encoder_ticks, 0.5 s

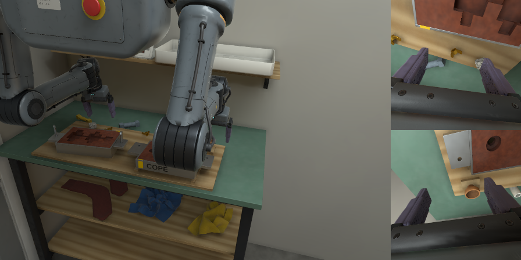R joints -39 0 0 132 0 -76 1, 276 -247 160, 30 0 -95, 0 100 0, 94. L joints -17 -3 -2 114 23 -85 -14, 367 243 125, 20 -3 -98, -13 99 -6, 91. Torso joints 771. Base. Camera -600 -371 651, 86 19 -47, 24 -97 5
1604,2050,2048,3552,2046,1185,2055,94,1849,2011,2024,3345,2305,1084,1889,91,771,0,0,2048

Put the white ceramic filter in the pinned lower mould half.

1605,2050,2048,3551,2046,1185,2055,94,1972,2006,2106,3179,2363,1063,1969,51,771,0,0,2048
